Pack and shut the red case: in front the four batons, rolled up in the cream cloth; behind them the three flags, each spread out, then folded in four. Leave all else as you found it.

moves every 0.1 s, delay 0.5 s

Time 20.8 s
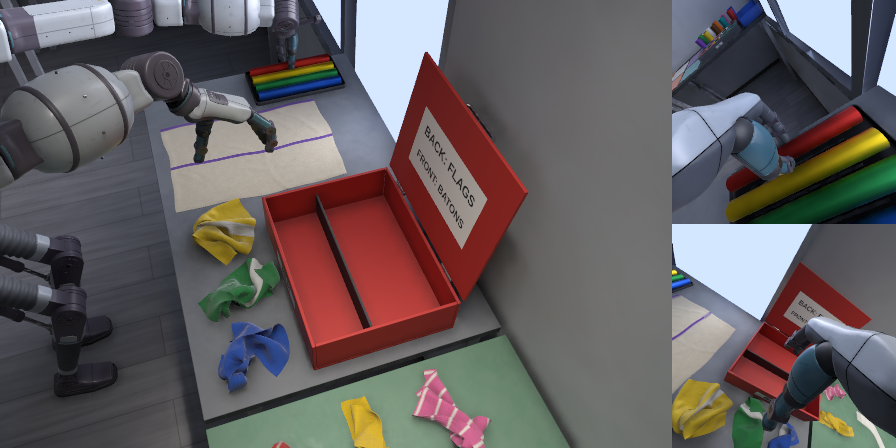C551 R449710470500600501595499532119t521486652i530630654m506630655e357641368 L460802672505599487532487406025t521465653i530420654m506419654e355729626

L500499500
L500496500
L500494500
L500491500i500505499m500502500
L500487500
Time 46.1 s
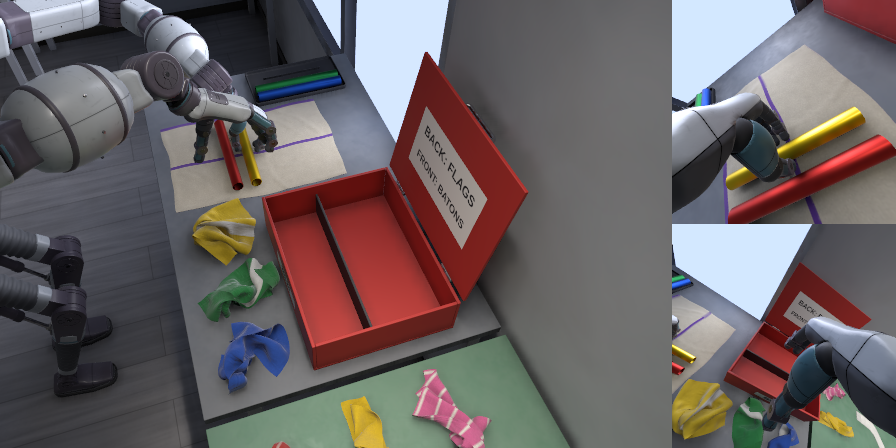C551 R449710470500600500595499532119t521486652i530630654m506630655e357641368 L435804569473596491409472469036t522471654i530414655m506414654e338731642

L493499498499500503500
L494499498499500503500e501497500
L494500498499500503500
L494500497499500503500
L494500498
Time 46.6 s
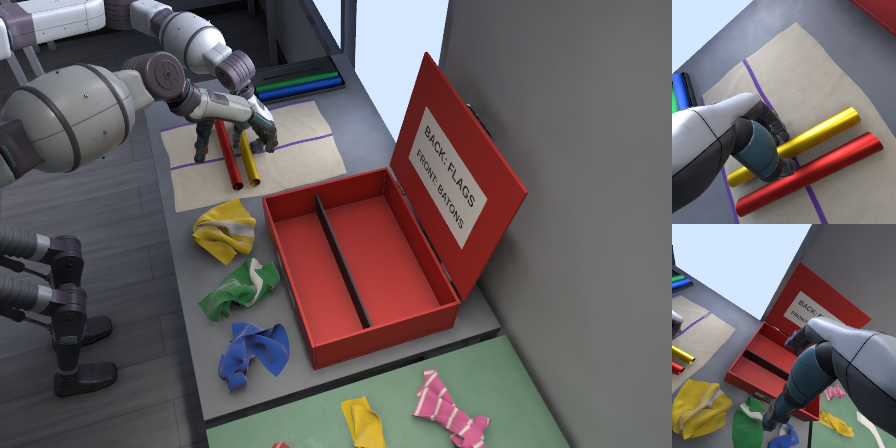C551 R449710470500600500595499532119t521486652i530630654m506630655e357641368 L433802569455588484417452472036t522471654i530414655m506414654e343730638

L496500498500500502500
hold
L500500500
hold
hold
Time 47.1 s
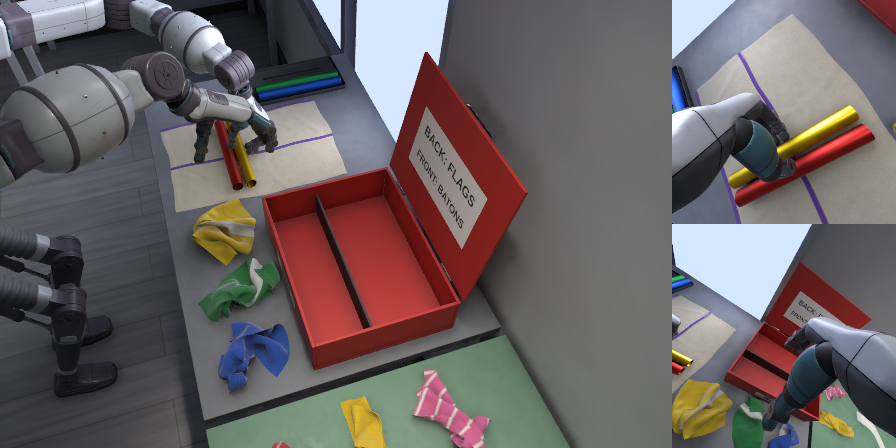C551 R449710470500600501595499532119t521486652i530630654m506630655e357641368 L430802567451585483419448472036t522471654i530414655m506414654e343730638

hold
L504491501
L507481503500499499500
L506468507502497494500
L501464510504495490500e488480515
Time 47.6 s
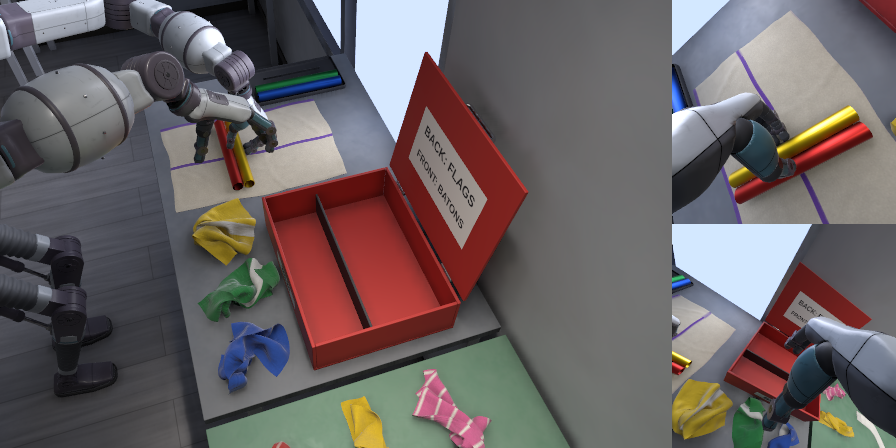C551 R449710470500600501595499532119t521486652i530630654m506630655e357641368 L429802567450585483420447472036t522471654i530414655m506414654e343730638

L499472508503496492500
hold
hold
L502502500500500500500
hold
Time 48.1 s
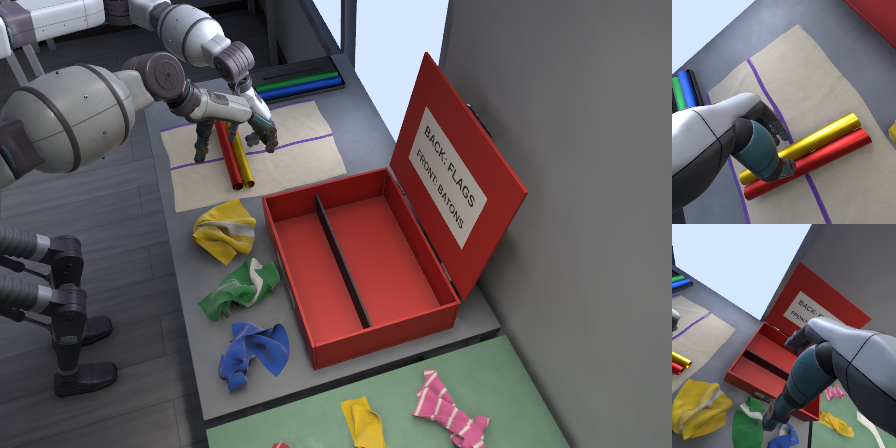C551 R449711470500600501595500532119t521486652i530630654m506630655e357641368 L432791570456588484418453468036t522471654i530414655m506414654e341725641

hold
L502493513502493499500
L507487525504486498500
L511484534505482498500
L511488533505482498500
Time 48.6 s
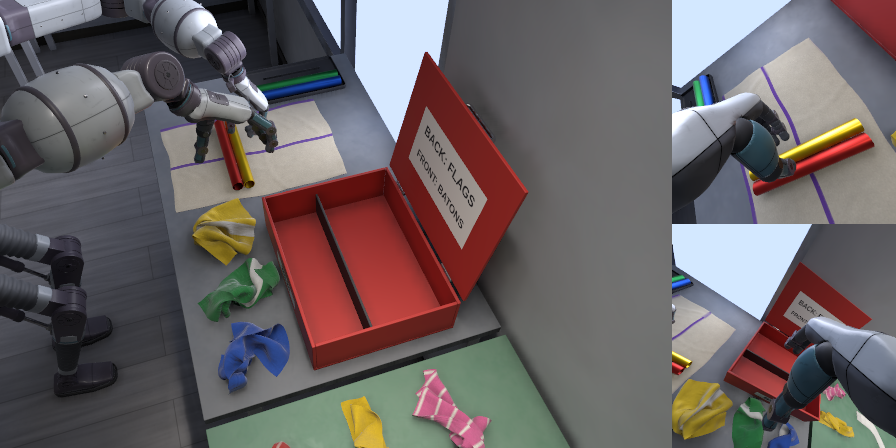C551 R449711470500600501595500532119t521486652i530630654m506630655e357641368 L432789571459590484417456466036t522471654i530414655m506414654e340723642

L512491534505481498500e498490503
L512493534505481498500
L513493534506482498500
L513496533506482498500
L513496533506482497500
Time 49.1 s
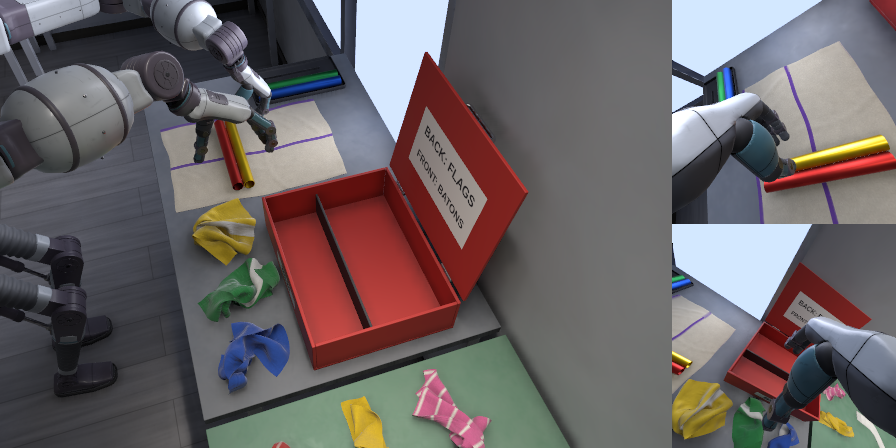C551 R449710470500600501595499532119t521486652i530630654m506630655e357641368 L435783582466592480425461447036t522471654i530414655m506414654e339720644

L513498533506482497500
L514499534506482498500e506495496
L514500533505482498500e507495495
L514500533506482498500e508496494
L514501533506482497500e509500493
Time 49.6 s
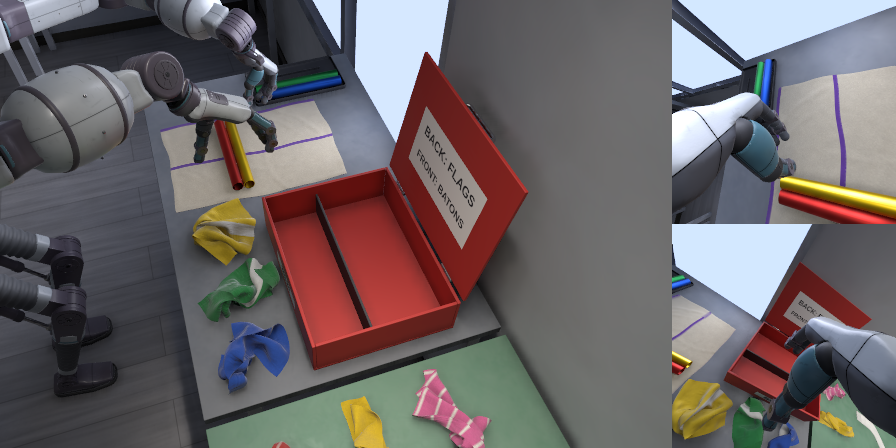C551 R449710470500600501595499532119t521486652i530630654m506630655e357641368 L442781599476595479445469422036t522471654i530414655m506414654e339717644

L514503533506482497500e510500492
L514504533506482497500
L515505532506482498500
L514507532505482498500
L514508531505482498500
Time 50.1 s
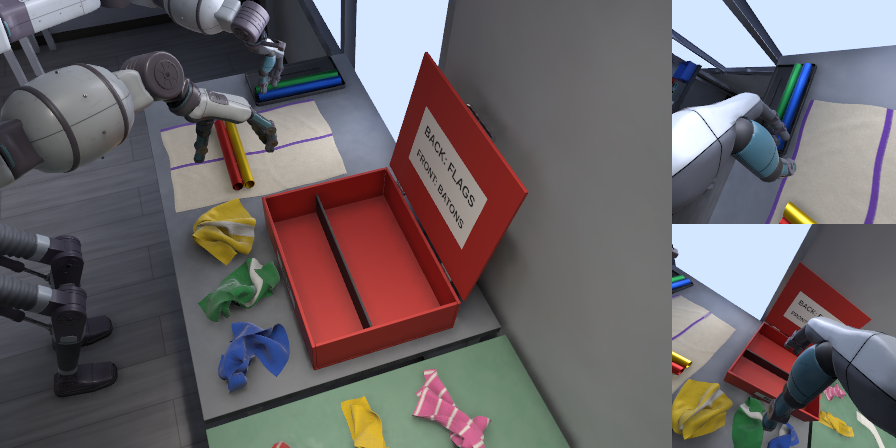C551 R449710470500600500595499532119t521486652i530630654m506630655e357641368 L450780616486597481472478407036t522471654i530414655m506414654e342716642

L514509531506482497500
L515511530506482497500
L514514530506482498500
L513517528506484498500
L513521525505487498500e519507475
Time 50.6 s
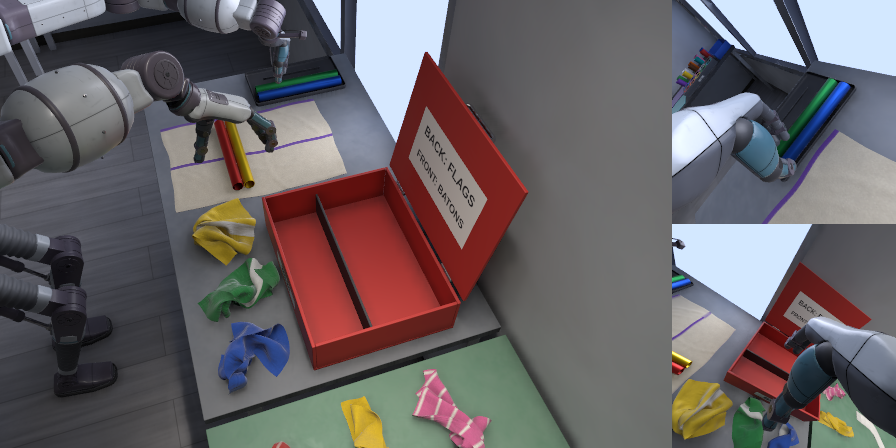C551 R449710470500600500595499532119t521486652i530630654m506630655e357641368 L457783633494599486502486401036t522471654i530414655m506414654e348717636

L511526521503492498500
L509528517502497499500
L505523510
L502514503
L500508500
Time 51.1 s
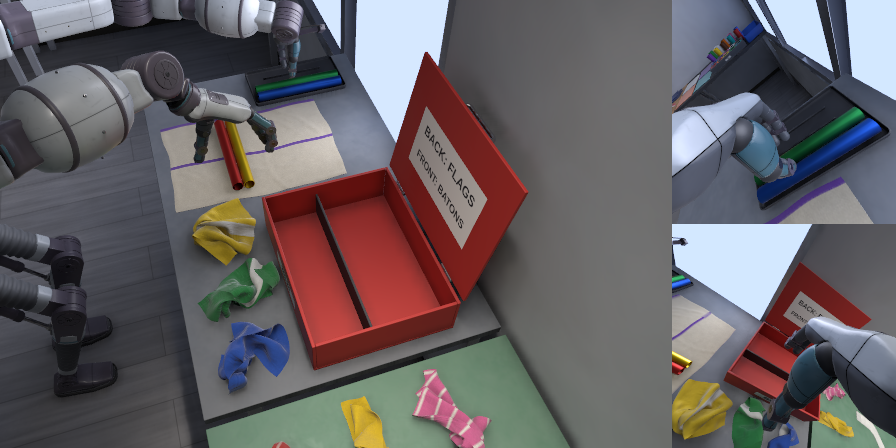C551 R449710470500600500595499532119t521486652i530630654m506630655e357641368 L464791648501600494530494405036t522471654i530414655m506414654e358721625

L500508499
L500508499
L501509499
L501508500
L500507500
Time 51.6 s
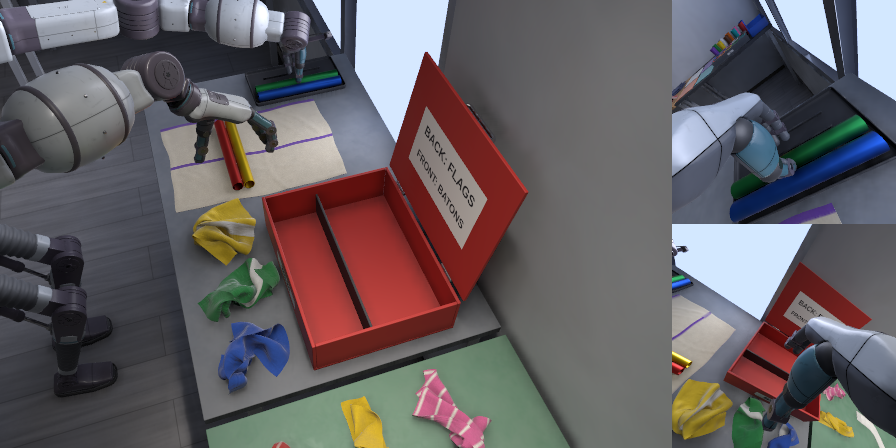C551 R449710470500600500595499532119t521486652i530630654m506630655e357641368 L467800652502600495533495406036t522471654i530414655m506414654e361726619

L499504500
hold
L500501500t499500500
Lt499499500i500503500m500502500
Li500506500m500505500
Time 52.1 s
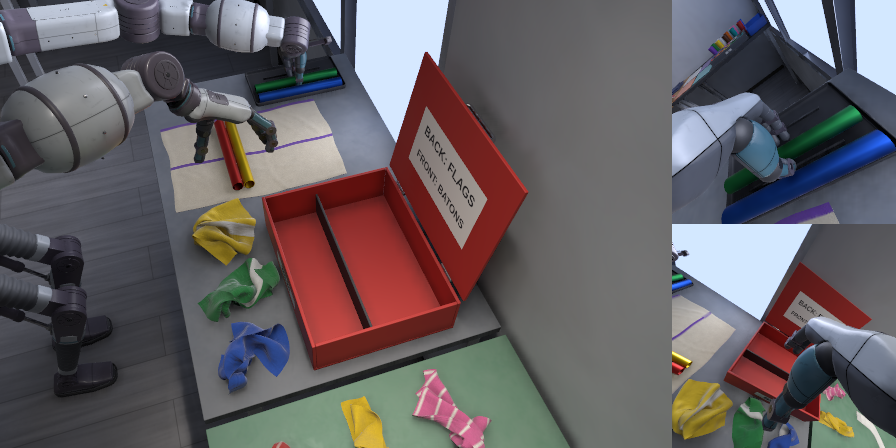C551 R449710470500600501595499532119t521486652i530630654m506630655e357641368 L467804652502600495533495406036t522470653i530414655m506414654e361728618

Li500506500
Li500507500m500505500
Li500507500m500505500
Li500501499m500505500
Lt500495499i500503499m500500499
Lt501489498i499505498m500500499
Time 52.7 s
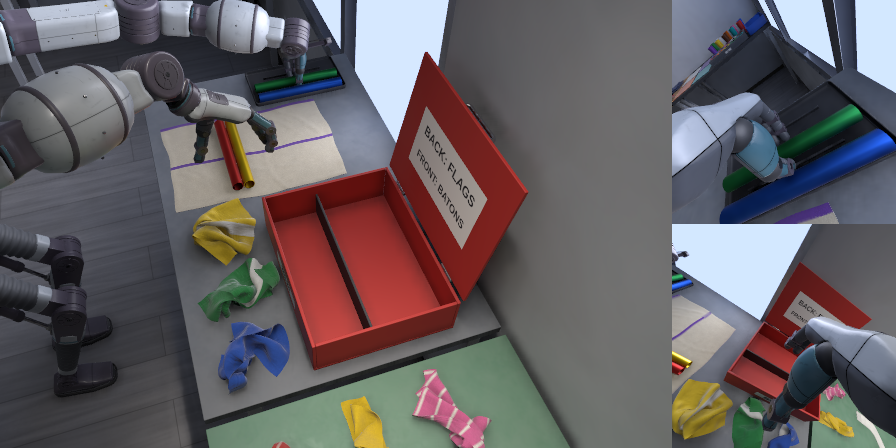C551 R449710470500600501595499532119t521486652i530630654m506630655e357641368 L467804652502600495533495406031t521470653i530418655m506417654e361728618

Lt501485497i499508498m500501499
Li499509498m500503499
Lm500504499
Li500510497
hold
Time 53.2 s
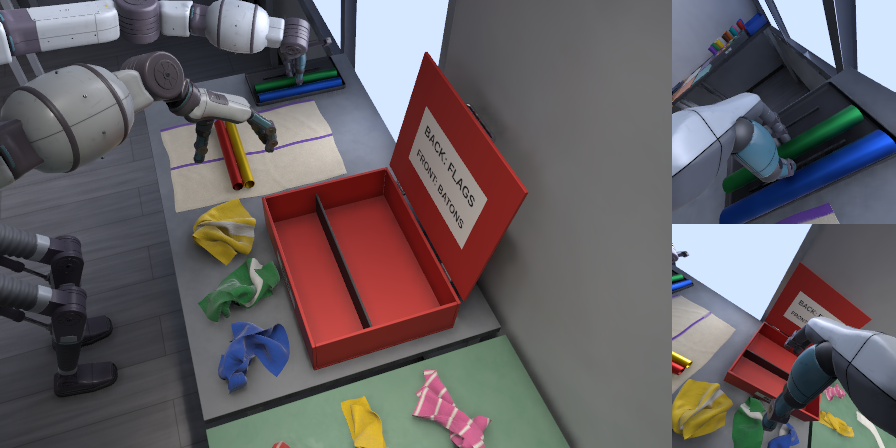C551 R449710470500600501595499532119t521486652i530630654m506630655e357641368 L467804652502600495533495406029t521470654i530421655m506420654e361728618

hold
L500496500
L500493500
L500490500
L500488500
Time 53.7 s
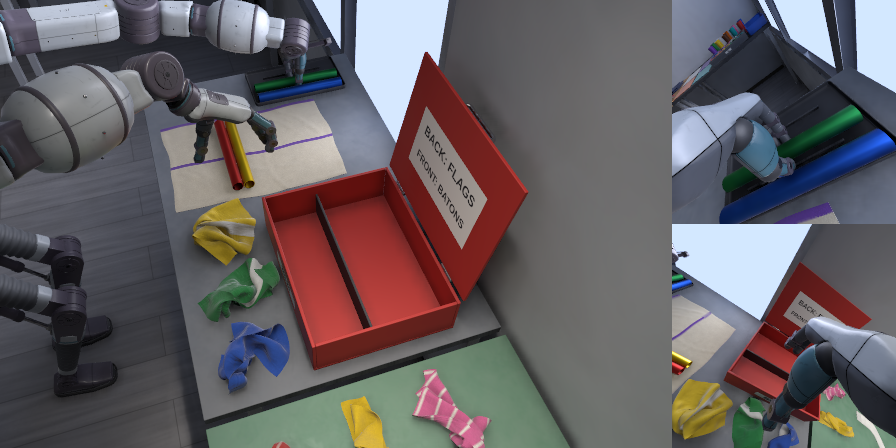C551 R449710470500600501595499532119t521486652i530630654m506630655e357641368 L467804652502600495533495406027t521469653i530422655m506421654e361728618

L501480500
L501473498500501500500e498484507
L499472489500507500500e490483517
L497476479500515500500e482485526
L495482472499519500500
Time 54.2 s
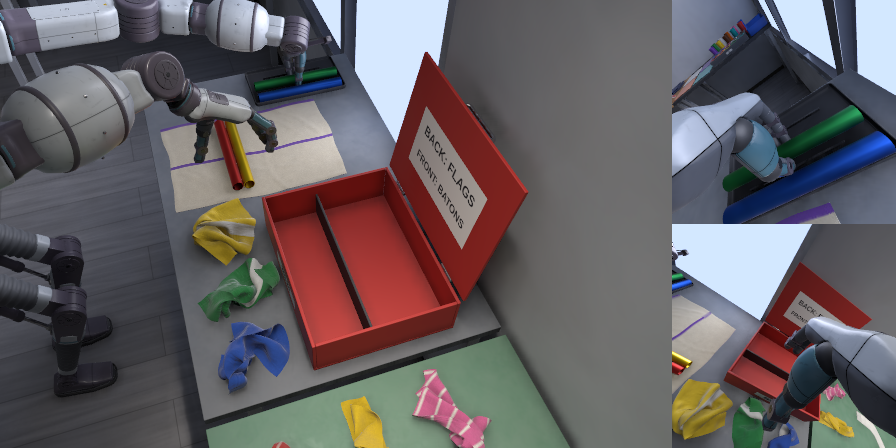C551 R449710470500600501595499532119t521486652i530630654m506630655e357641368 L466802652502600495533495406027t521469653i530422655m506421654e361726619

L494485470499519501500
L492488468499519501500
L492490467499520500500
L491492466499520500500e484493518
L491493466499519500500e485494515
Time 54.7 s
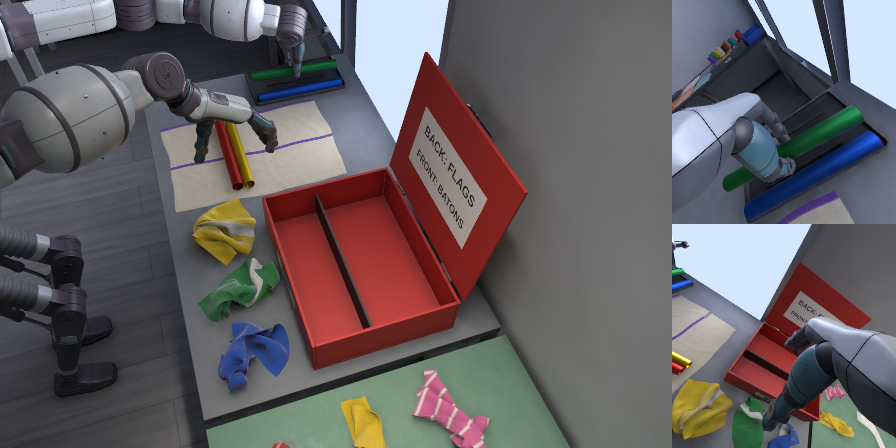C551 R449710470500600501595500532119t521486652i530630654m506630655e357641368 L466790647501600496520496402027t521469653i530422655m506421654e355720628

L490494466499519500500e487494513
L490496466499519500500
L490498467499519501500
L489499466499519501500
L489499467499519500500
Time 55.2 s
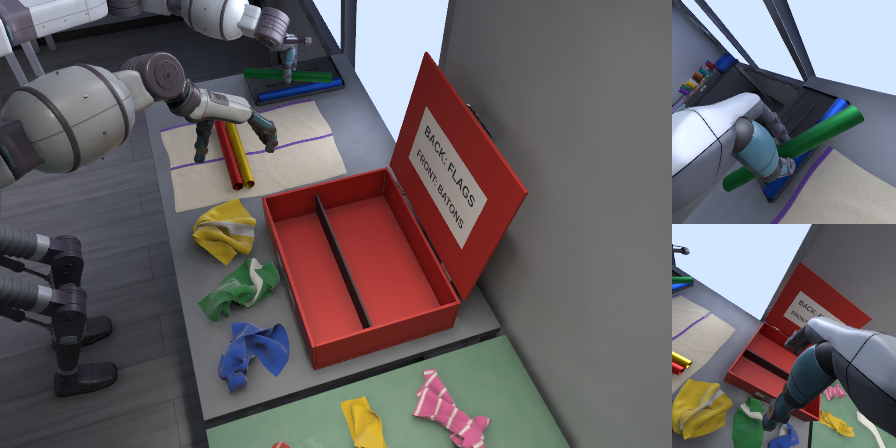C551 R449710470500600501595500532119t521486652i530630654m506630655e357641368 L462785630499600496486496401027t521469653i530422655m506421654e347716637

L489500466499519500500e491497508
L489501466499520500500
L489502467499519501500
L489504467499519500500
L489505466499519500500
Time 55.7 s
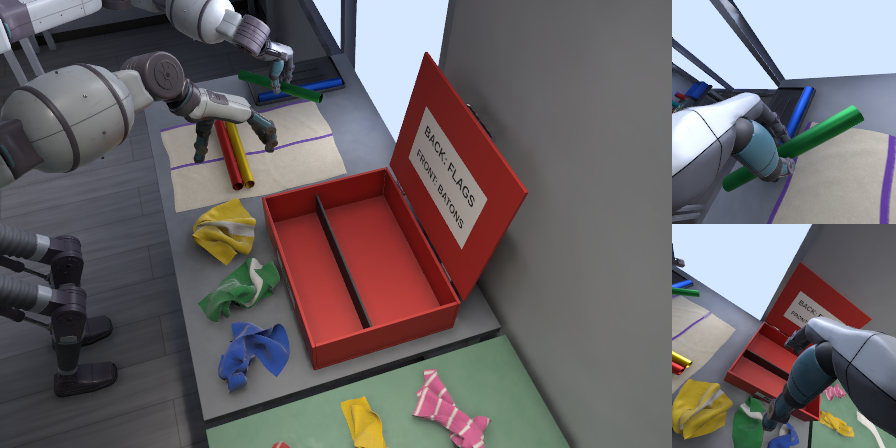C551 R449710470500600501595500532119t521486652i530630654m506630655e357641368 L457783613498600496455495411027t521469653i530422655m506421654e341716642

L488507467500519500500e495501504
L489508468500519500500e496500503
L489511469499519500500e496502503
L489514470499519501500
L489517472499517501500
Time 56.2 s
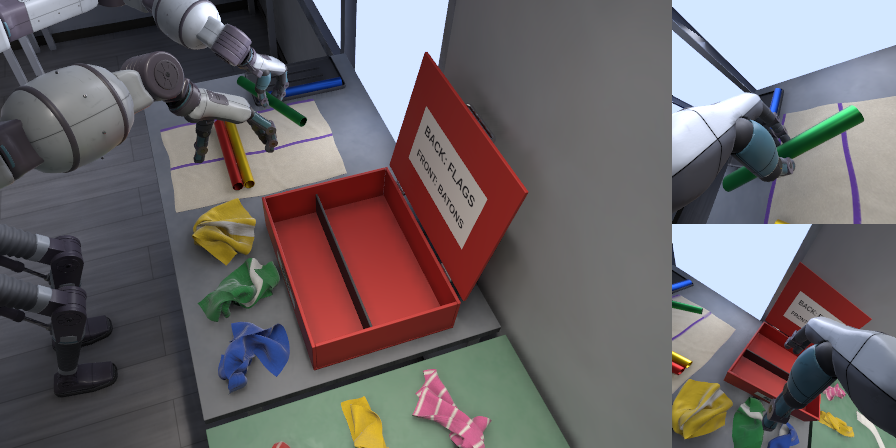C551 R449710470500600501595499532119t521486652i530630654m506630655e357641368 L451784596496600497428495431027t521469653i530422655m506421654e338716645

L490520473499514500500
L491525477499508500500
L492527482t503486497i500508498
L495518490e503508496
L498507496
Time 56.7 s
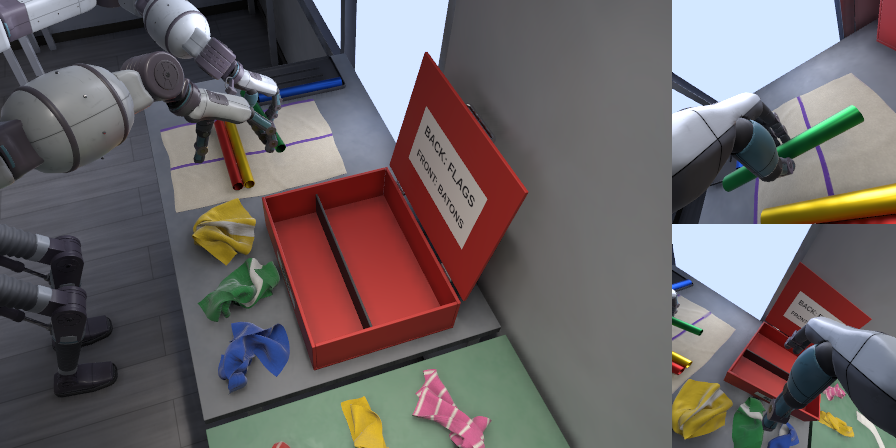C551 R449710470500600501595499532119t521486652i530630654m506630655e357641368 L445789581495600499409495458027t521469653i530422655m506421654e337718646

hold
hold
hold
L501503500
L501506500
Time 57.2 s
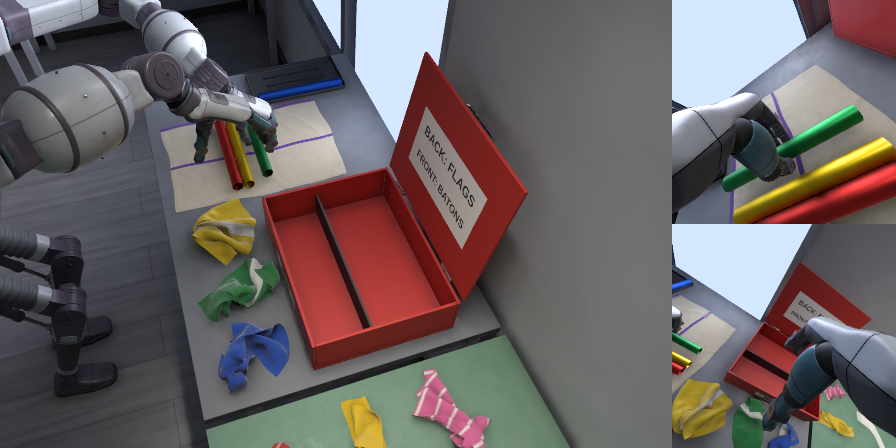C551 R449710470500600501595499532119t521486652i530630654m506630655e357641368 L441800572495600498406494467027t522469653i530421655m506421654e338723644

L500509500
L500508500
L500508500
L500507500t501490498i500507498m500503499
L500505500t500497499i500502499m500501499
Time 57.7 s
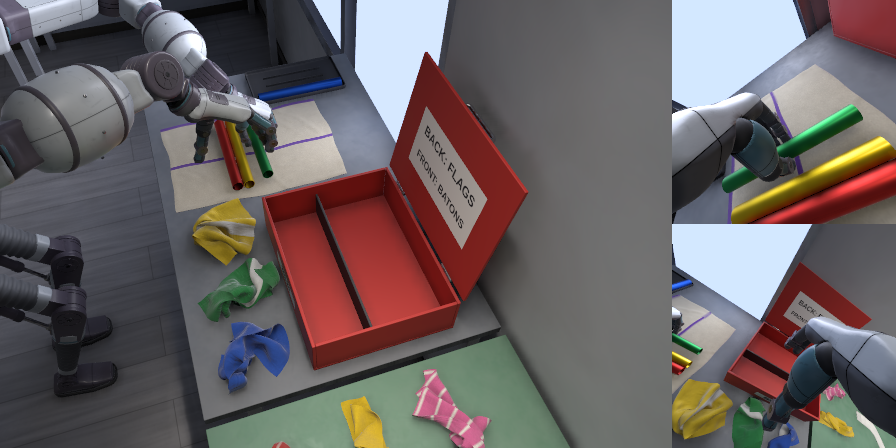C551 R449710470500600501595499532119t521486652i530630654m506630655e357641368 L442800572495600498406494467027t522469653i530421655m506421654e338724644

Lt500501500i500499500m500499500
hold
Li500499500m500499500
Lt500501500i500499500m500499500
Lt500503500i500497500m500497500
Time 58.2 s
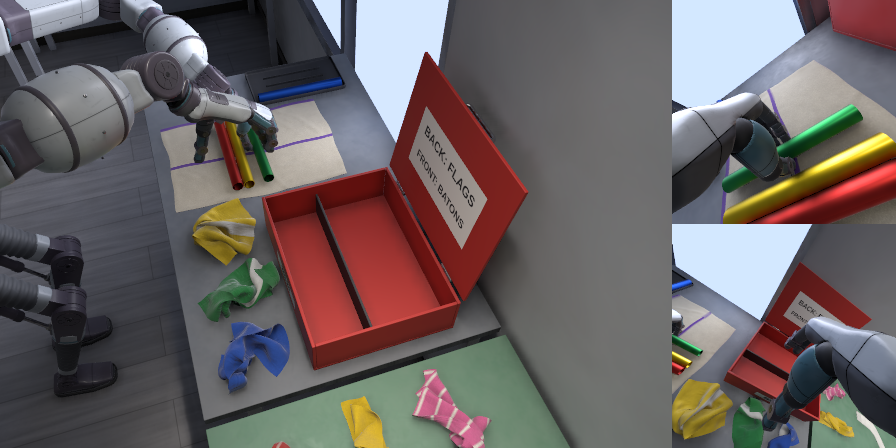C551 R449710470500600501595499532119t521486652i530630654m506630655e357641368 L442804572495600498406494467027t522469653i530421655m506420654e338726643

Lt500505500i500496500m500496500
Lt500503500i500496500m500496500
Lt500499500i500496500
L500500500500501501500t500497500
L501499501498500507500t500497500
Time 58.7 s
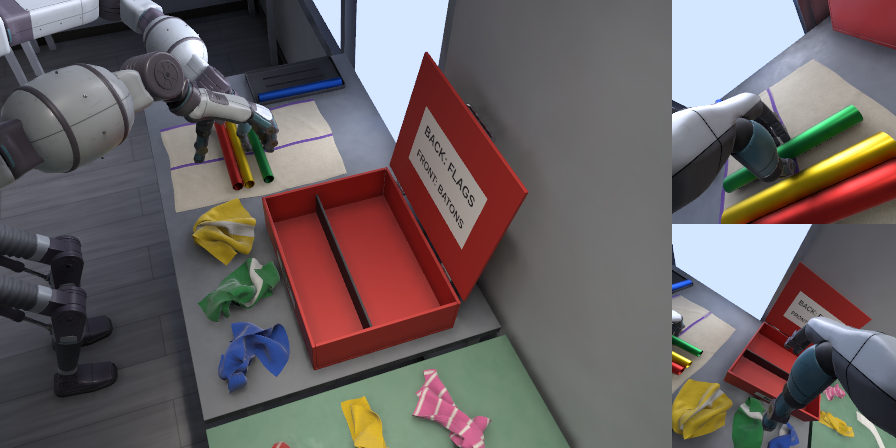C551 R449710470500600501595499532119t521486652i530630654m506630655e357641368 L442805572495600498406494467032t521471653i530419655m506419654e338726643

L502497501495500514500t500498500i499500499e511491493
L504496501494500518500
L504496501493500519500t500499500
L503496500493500520500
L502496501494500518500e517496485
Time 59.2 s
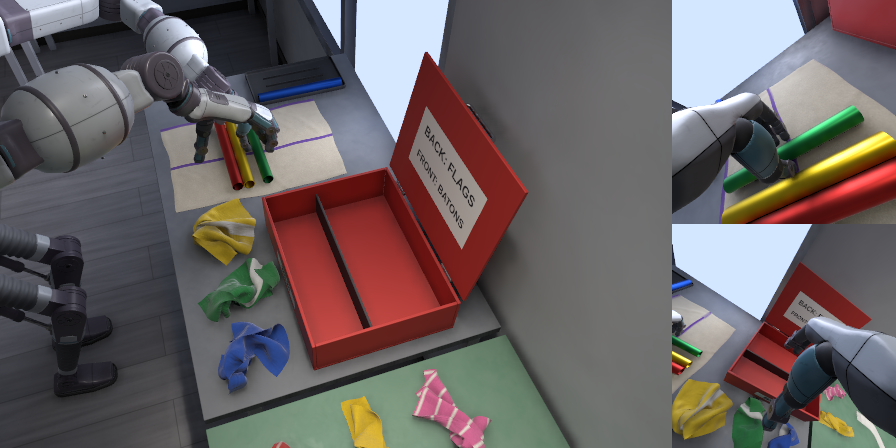C551 R449710470500600501595499532119t521486652i530630654m506630655e357641368 L442805572494600498406493468038t522472653i530413655m506414655e339725643

L500497499496500513500e512496489
L496499499498500507500
L494499498499500504500
L493499499499500503500
L493500498499500503500
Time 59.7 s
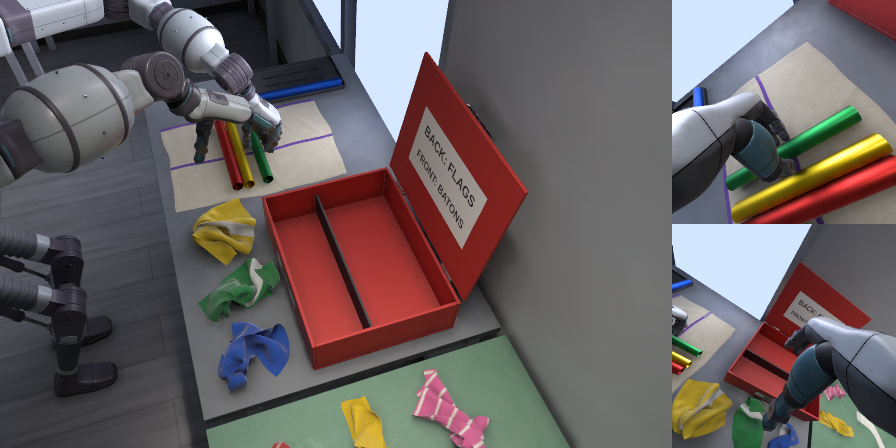C551 R449710470500600500595499532119t521486652i530630654m506630655e357641368 L442803572463592487413461470036t522471653i529414654m506414655e347723637

L494500498499500503500
L494500498499500503500
L494500498
L496500499499500502500
hold
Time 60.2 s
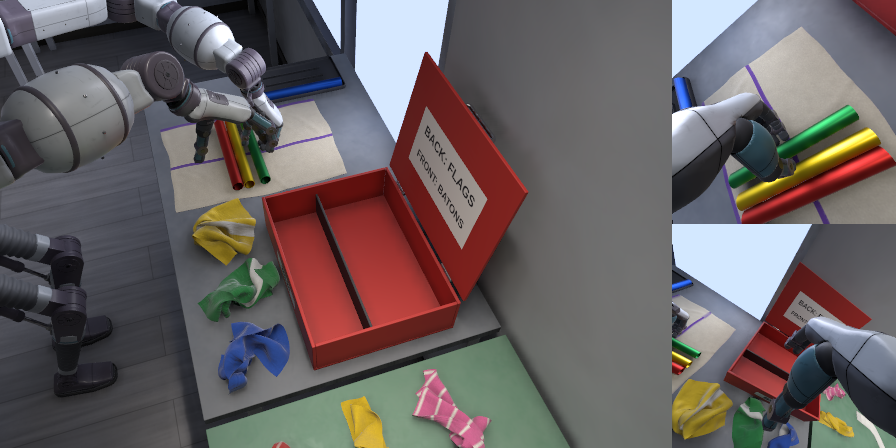C551 R449710470500600501595499532119t521486652i530630654m506630655e357641368 L439802571453587484418451472036t522470653i529414654m506414655e348722635

L500500500
hold
hold
hold
L504491501
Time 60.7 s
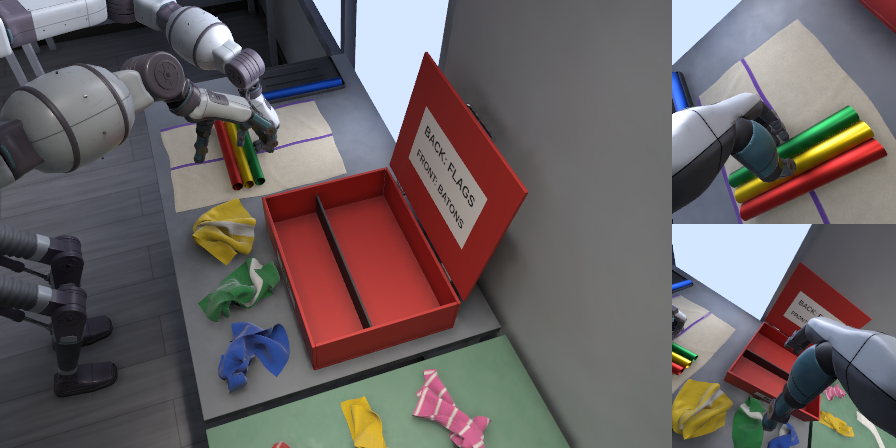C551 R449710470500600501595499532119t521486652i530630654m506630655e357641368 L436802570450585483420447472036t522470653i529414654m506414655e348723636

L507481503501500499500
L506468507502497494500e494480509
L501463510504495490500
L499472508503495492500
L499488503
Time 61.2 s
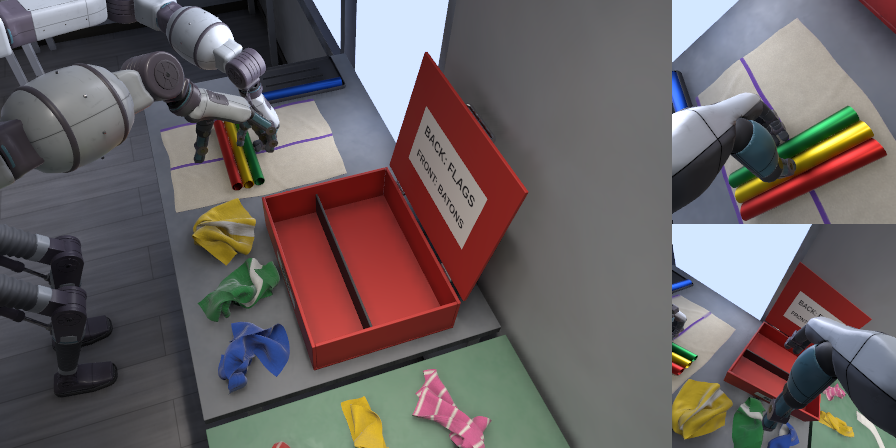C551 R449710470500600501595499532119t521486652i530630654m506630655e357641368 L437801570449585483420447472036t522470653i529414654m506414655e348723635

L500500500500500500500
hold
hold
hold
hold
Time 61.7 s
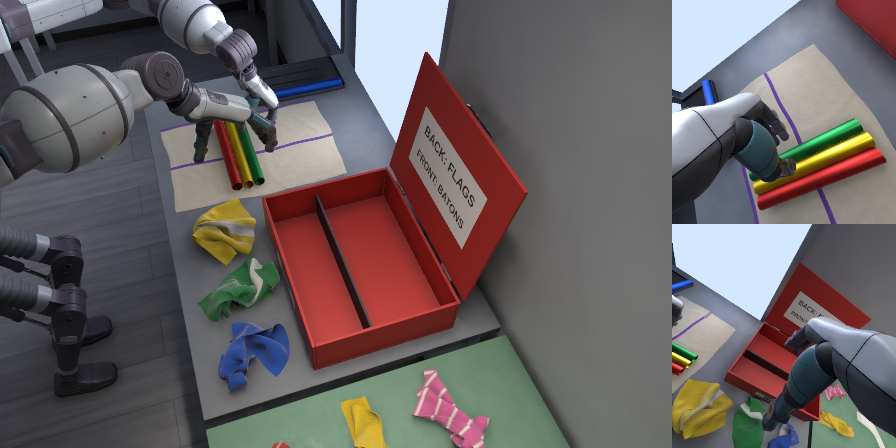C551 R448710470501600501595499532119t521486652i530630654m506630655e357641368 L438788573459590483417456466036t522470653i529414654m506414655e344715640

hold
L500500500
hold
hold
hold
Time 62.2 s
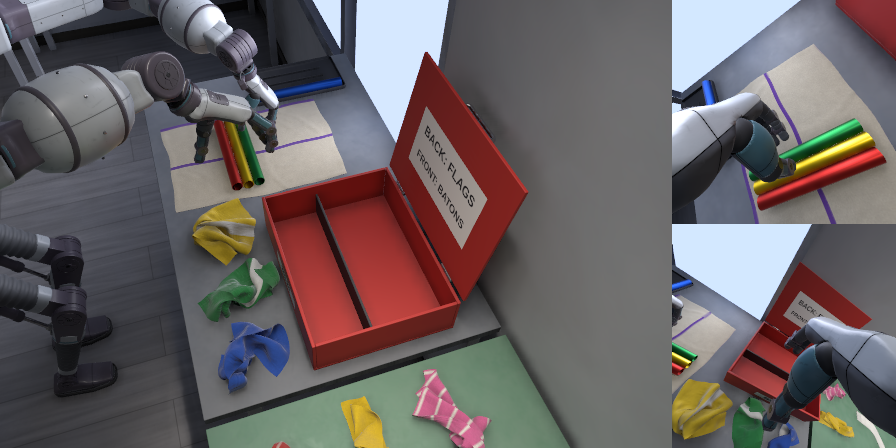C551 R449710470500600501595499532119t521486652i530630654m506630655e357641368 L438788573459590484417456466036t522470653i529414654m506414655e344715640

L503494511502493499500
L506488521504486498500
L509485528505482497500
L509488528506481497500
L510491529506481498500e501489500
L511492528506482498500
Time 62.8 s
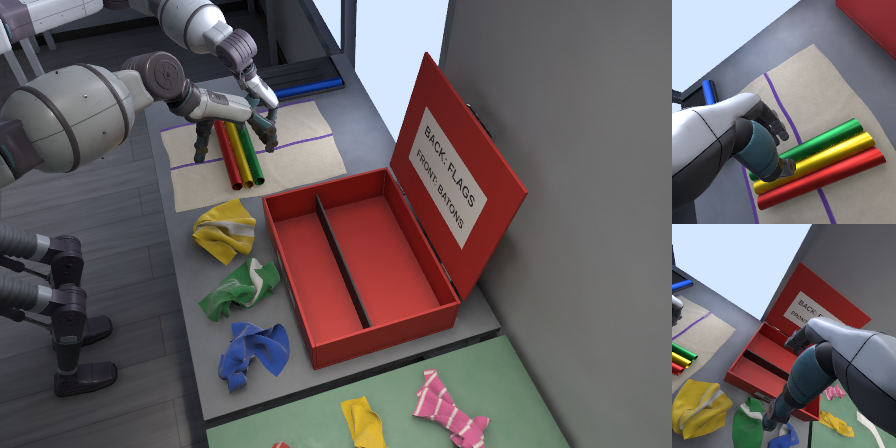C551 R449710470500600501595499532119t521486652i530630654m506630655e357641368 L438788573459590484417456466036t522470653i529414654m506414655e344715640

L513493528505482498500
L512495528506482498500
L512496529506482497500
L512497528506482497500
L513499528506482498500e508496493
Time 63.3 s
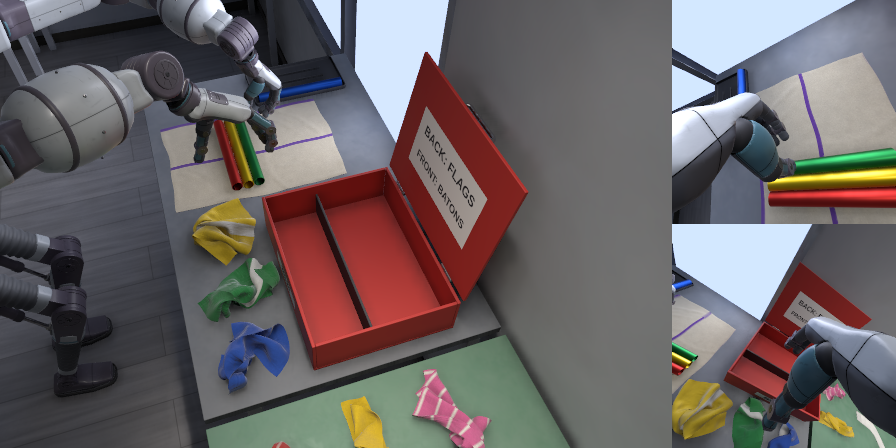C551 R449710470500600501595499532119t521486652i530630654m506630655e357641368 L443782587469593480431463438036t522470653i529414654m506414655e343710641

L513499527506482498500e509496492
L514500527506482498500e508497492
L514501527506482497500e511500490
L514503527506482497500e511501489
L514503527506482497500
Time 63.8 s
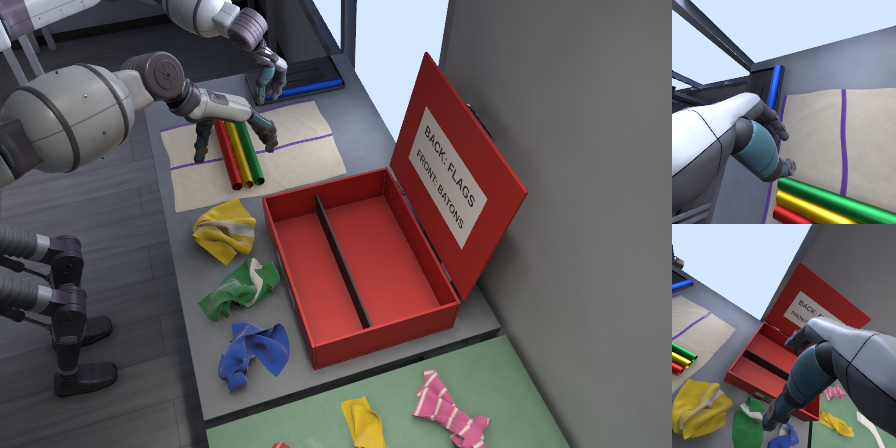C551 R449710470500600500595499532119t521486652i530630654m506630655e357641368 L450780601479596480453472416036t522470653i529414654m506414655e345709639

L513506527506482498500
L514506526506482498500
L514508525506482498500
L514510525506482497500
L513513524506482497500
